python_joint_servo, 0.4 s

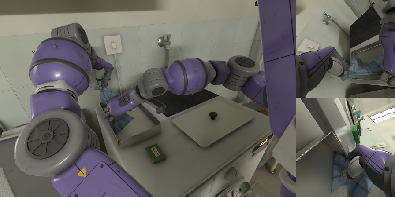R joints 149 8 -96 84 79 -44 -8, 618 172 40, 58 0 -82, 8 100 5, 22, tips 15 28 124, 21 63 126, 4 67 125, -13 64 122. L joints 149 31 -76 52 100 -80 -43, 712 186 149, 27 14 -95, -47 88 0, 0, tips 14 -38 126, 21 -50 126, 4 -48 126, -12 -47 122. Torso joints 188. Base. Camera 161 283 376, 77 -42 -49, -50 -86 -5
right.servo_j([2.597, 0.134, -1.669, 1.474, 1.378, -0.768, -0.143])
right.gripper.move(0.022)
right.move_thumb(0.015, 0.028, 0.124)
right.move_index(0.021, 0.063, 0.126)
right.move_middle(0.004, 0.067, 0.125)
right.move_ring(-0.013, 0.064, 0.122)
left.servo_j([2.609, 0.535, -1.327, 0.900, 1.745, -1.392, -0.756])
left.gripper.move(0.000)
left.move_thumb(0.014, -0.038, 0.126)
left.move_index(0.021, -0.050, 0.126)
left.move_middle(0.004, -0.048, 0.126)
left.move_ring(-0.012, -0.047, 0.122)
torso.move(0.188)
base.move(0.000, 0.000, 0.000)

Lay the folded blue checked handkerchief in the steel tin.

right.servo_j([2.611, 0.134, -1.696, 1.498, 1.366, -0.749, -0.104])
right.gripper.move(0.008)
right.move_thumb(0.015, 0.036, 0.124)
right.move_index(0.021, 0.054, 0.126)
right.move_middle(0.004, 0.061, 0.125)
right.move_ring(-0.013, 0.055, 0.122)
left.servo_j([2.612, 0.534, -1.326, 0.899, 1.745, -1.394, -0.756])
left.move_thumb(0.015, -0.050, 0.122)
left.move_index(0.020, -0.043, 0.123)
left.move_middle(0.004, -0.044, 0.124)
torso.move(0.187)
